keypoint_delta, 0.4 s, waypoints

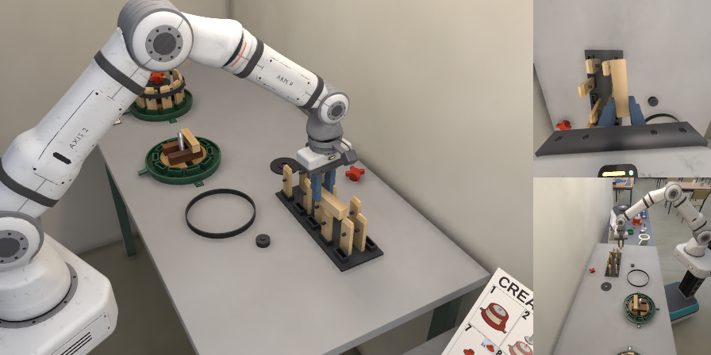R 105 734 923, 0 100 0, -84 0 -55, 22. Base. Camera 896, -1 60 80, 100 2 0

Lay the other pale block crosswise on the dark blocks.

R385502604493500494509500507 B500500500
